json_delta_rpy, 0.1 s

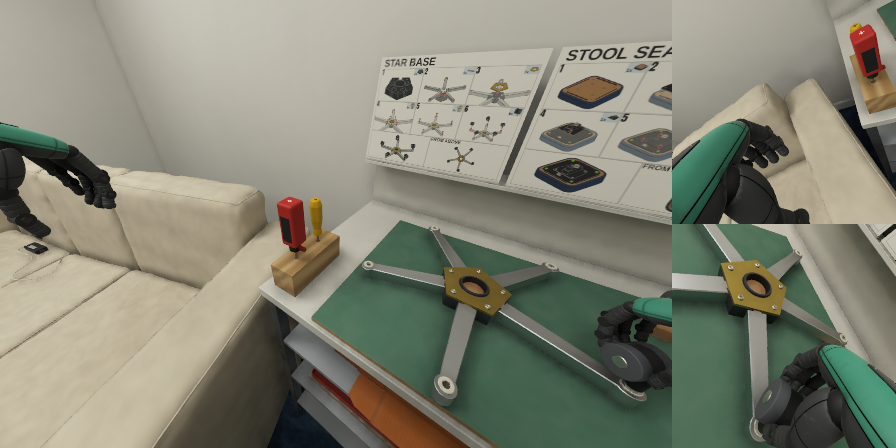R 365 -441 87, -9 0 -100, 99 7 -9, 41, tips 15 18 124, 20 75 125, 4 74 125, -12 75 122, -28 71 109. L 461 365 283, -1 -1 -100, -98 20 1, 62, tips 15 -8 124, 21 -85 126, 4 -85 125, -12 -86 122, -27 -88 109. Base. Head 0 20. Camera 190 0 437, 84 0 -54, 0 -100 0

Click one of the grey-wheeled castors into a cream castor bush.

{"right": {"position": {"x": 0.0, "y": 0.0, "z": -4.1}, "grip": 0.27}}
